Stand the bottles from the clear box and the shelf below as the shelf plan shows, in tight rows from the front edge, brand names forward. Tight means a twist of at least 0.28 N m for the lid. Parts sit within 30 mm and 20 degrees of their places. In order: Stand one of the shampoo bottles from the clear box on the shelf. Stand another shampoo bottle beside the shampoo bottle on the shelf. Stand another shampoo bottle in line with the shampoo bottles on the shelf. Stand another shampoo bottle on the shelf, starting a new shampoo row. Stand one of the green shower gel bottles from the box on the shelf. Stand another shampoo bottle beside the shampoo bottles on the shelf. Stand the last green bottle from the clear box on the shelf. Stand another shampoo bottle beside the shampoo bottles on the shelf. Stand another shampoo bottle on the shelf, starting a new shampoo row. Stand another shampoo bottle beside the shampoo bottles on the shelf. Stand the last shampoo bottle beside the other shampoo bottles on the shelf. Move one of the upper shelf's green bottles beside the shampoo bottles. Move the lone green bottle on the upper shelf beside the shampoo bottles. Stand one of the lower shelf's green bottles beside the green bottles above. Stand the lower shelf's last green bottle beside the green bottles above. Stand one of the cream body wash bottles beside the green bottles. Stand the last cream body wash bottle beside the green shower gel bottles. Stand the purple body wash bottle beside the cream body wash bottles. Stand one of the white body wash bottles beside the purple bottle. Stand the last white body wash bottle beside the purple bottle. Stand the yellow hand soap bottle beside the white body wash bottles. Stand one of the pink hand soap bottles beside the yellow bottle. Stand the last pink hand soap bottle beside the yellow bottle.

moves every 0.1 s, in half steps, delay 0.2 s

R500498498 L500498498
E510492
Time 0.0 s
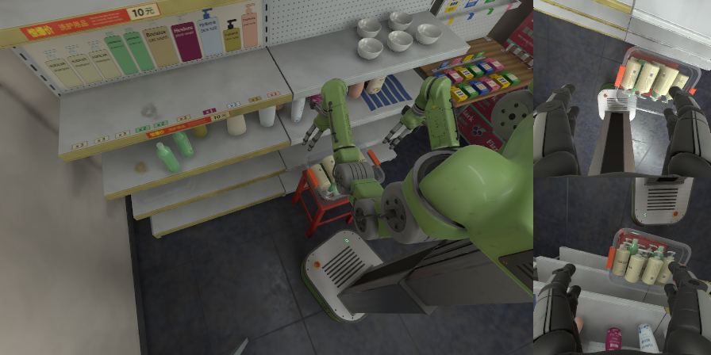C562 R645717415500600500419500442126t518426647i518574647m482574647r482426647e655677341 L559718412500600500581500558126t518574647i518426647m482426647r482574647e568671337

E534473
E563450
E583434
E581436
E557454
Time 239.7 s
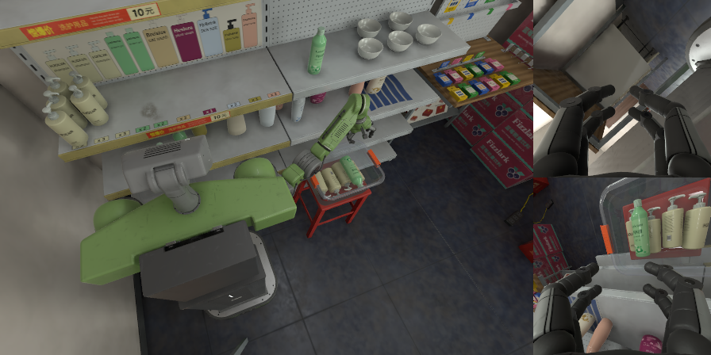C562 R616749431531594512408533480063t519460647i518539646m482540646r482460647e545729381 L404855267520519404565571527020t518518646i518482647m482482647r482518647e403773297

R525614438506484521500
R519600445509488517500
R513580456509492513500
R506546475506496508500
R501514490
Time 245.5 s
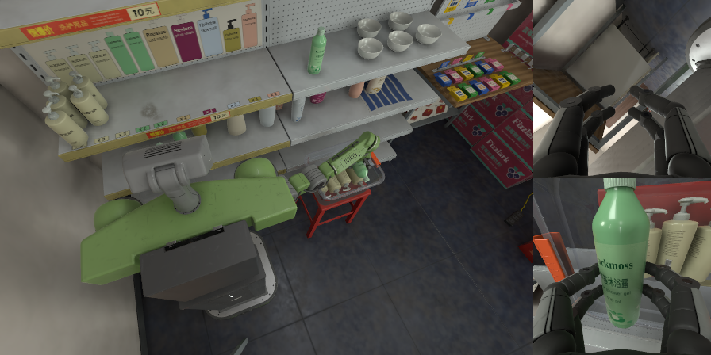C562 R622783427511597520407518467053t519467646i518536646m482535646r482466646e551736374 L404855267520519404565571527020t518518646i518482647m482482647r482518647e403774297

R456470508511546526500
R453480511510552528500
R452480513512554531500
R454472513512556531500
R459464517512556531500
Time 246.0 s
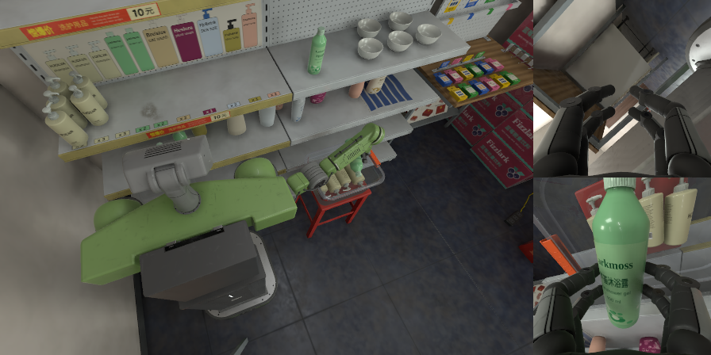C562 R613773429501596526400500502053t519466646i518536646m482535646r482466646e549733373 L404855267520519404565571527020t518518646i518482647m482482647r482518647e403774297

R462456522510556530500
R465448525512556531500
R467440526512556531500
R471430527512554531500
R471424529514554531500
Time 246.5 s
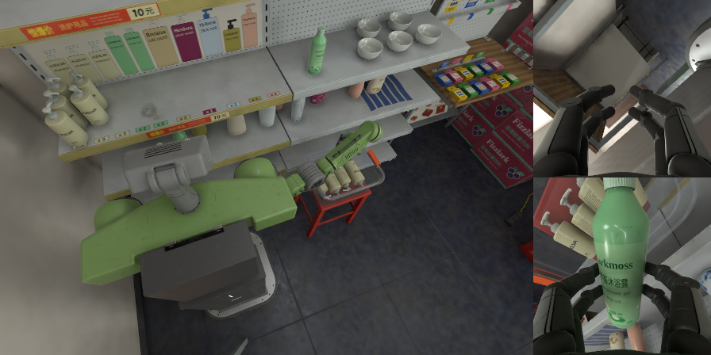C562 R603763435492592539417473549053t519466646i518535646m482535646r482466646e545727371 L404855267520519404565571527020t518518646i518482647m482482647r482518647e403774297

R472414531516552532500
R471408533517552532500
R469400533517550534500
R465396533518548537500
R462388535520546539500
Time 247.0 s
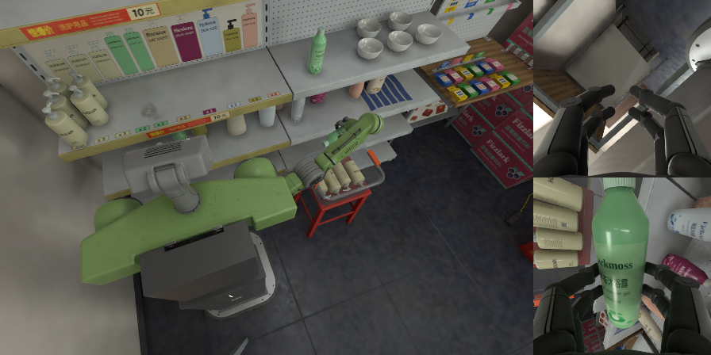C562 R595742444490583555459446574053t519466646i518535646m482534646r482466646e542718370 L404855267520519404565571527020t518518646i518482647m482482647r482518647e403774297

R459384534521544542500
R455380532522540544500
R452382529522536546500
R446384528521532550500
R439384528522530552500
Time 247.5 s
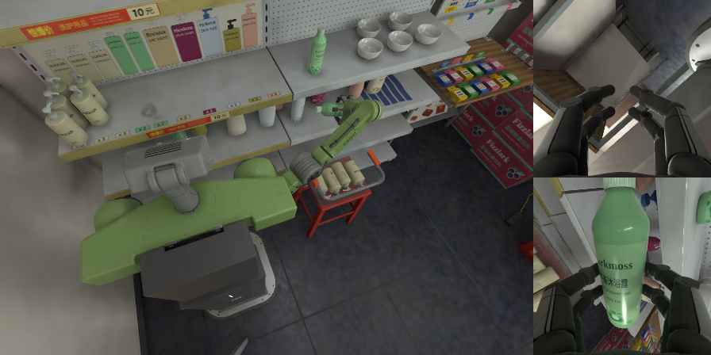C562 R585713454487567573513428568053t519466646i518535646m482534646r482466646e538708370 L404855267520519404565571527020t518518646i518482647m482482647r482518647e403774297

R435392529521526554500
R433400528519520556500
R431410527518516558500
R429420527518512560500
R428438531513508562500
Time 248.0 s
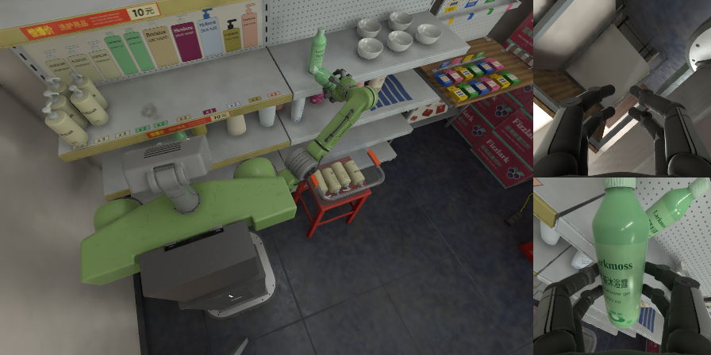C562 R569685463479545587561437548053t519466646i518535646m482534646r482466646e532701369 L404855267520519404565571527020t518518646i518482647m482482647r482518647e403773297

R423456535509502561500
R417484540504494562500
R414502543501488561500
R420518539495486551500
R430526531492486539500
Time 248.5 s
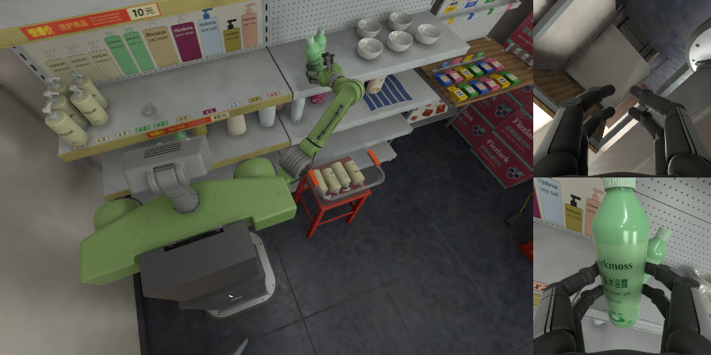C562 R548674473462522590588477542053t519466646i518535646m482534646r482466646e527705373 L404855267520519404565571527020t518518646i518482647m482482647r482518647e403774297

R457520517494490521500
R483504501498496508500
hold
R500494494
hold
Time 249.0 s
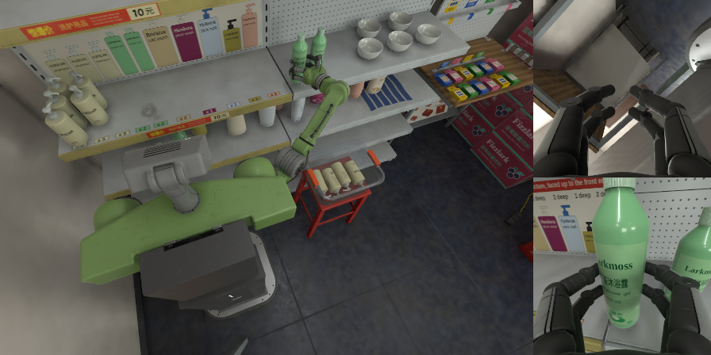C562 R536678479451515586587500550053t519466646i518535646m482534646r482466646e524708374 L404855267520519404565571527020t518518646i518482647m482482647r482518647e403773297

hold
R497498497
R497498495
hold
Rr500533490
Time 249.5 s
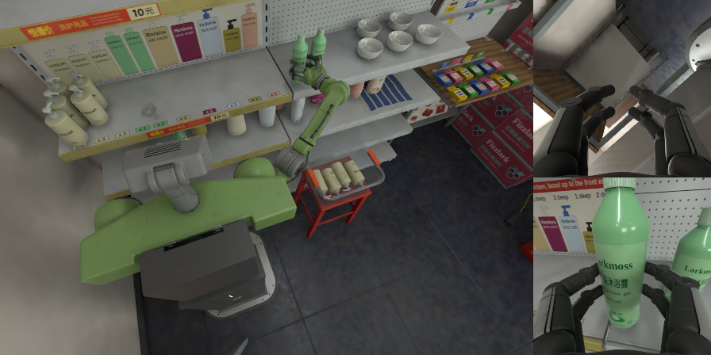C562 R536678479451515586587500550053t519466646i518535646m482534646r482466646e524708374 L404855267520519404565571527020t518518646i518482647m482482647r482518647e403774297

hold
hold
R493504508502500501500
R489512522
R485522535502500501500
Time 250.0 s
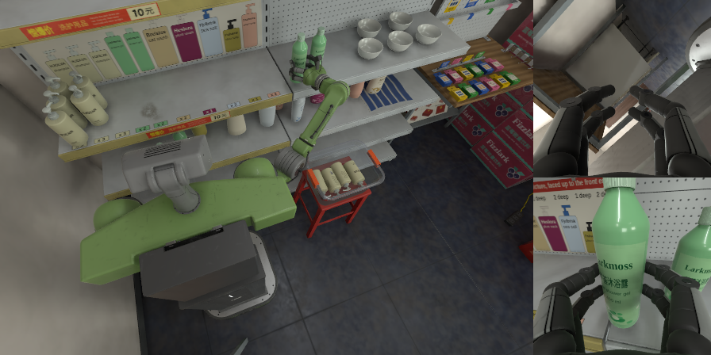C562 R536679479451515586587500550053t519466646i518535646m482534646r482466646e524708374 L404855267520519404565571527020t518518646i518482647m482482647r482518647e403773297

R484522541
R482520539502500501500
R485512531
R489508522
R494504515
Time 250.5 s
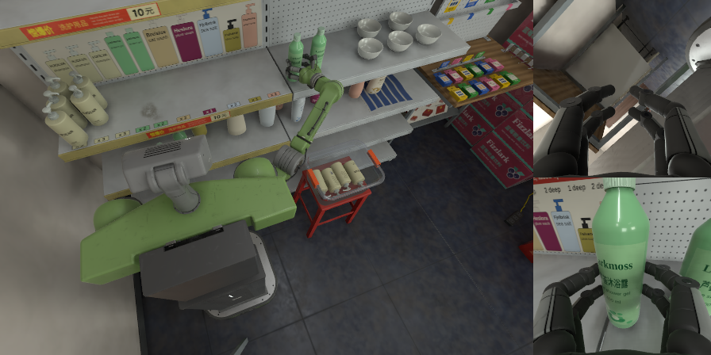C562 R533685489451514586587500550053t519466646i518535646m482534646r482466646e523710380 L404855267520519404565571527020t518518646i518482647m482482647r482518647e403774297

R494504507
R496506501
hold
R499496496
hold
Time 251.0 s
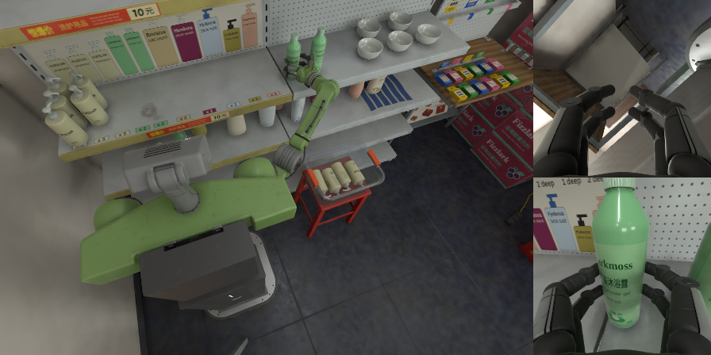C562 R531687493451514586587500550053t519466646i518535646m482534646r482466646e522711381 L404855267520519404565571527020t518518646i518482647m482482647r482518647e403773297

hold
hold
hold
R499496496
hold
hold
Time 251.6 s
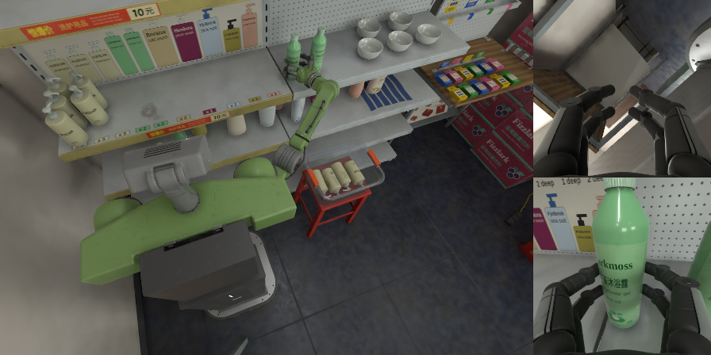C562 R531687493451514586587500550053t519466646i518535646m482534646r482466646e523711381 L404855267520519404565571527020t518518646i518482647m482482647r482518647e403773297

R497498495t500512498i500481496m500482496r500517497
Rt500499500i500499500m500499500r500501500
Ri500501500m500501500r500499500
Rt500499500i500501500m500501500r500499500
Rt500499500i500501500m500501500r500499500
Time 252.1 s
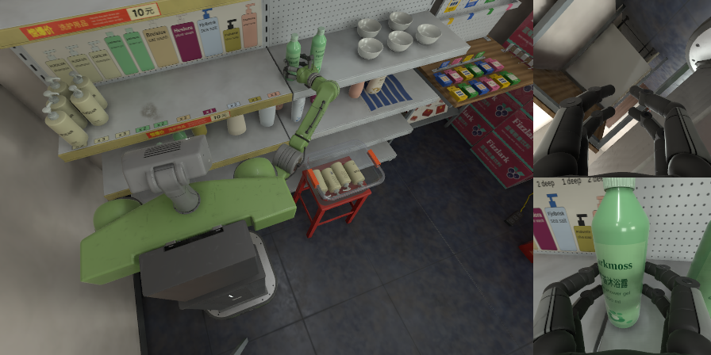C562 R531687492451514586587500550057t519464646i518537646m482536646r482464646e522711381 L404855267520519404565571527020t518518646i518482647m482482647r482518647e403773297

Rt500498500i500501500m500502500r500498500
Rt500494500i500505500m500505500r500494500
Rt500495500i500505500r500495500
Ri500503500
hold
R503496489
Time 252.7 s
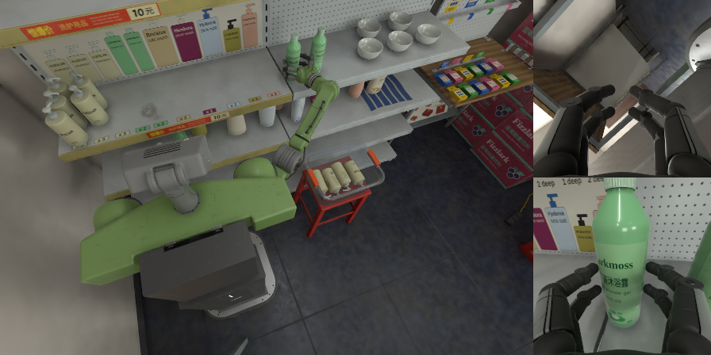C562 R531687492451514586587500550068t519458646i518543646m482542646r482458646e522711381 L404855267520519404565571527020t518518646i518482647m482482647r482518647e403773297

R512494474
R523492457499500502500
R532492441
R542490423501500498500
R551490407
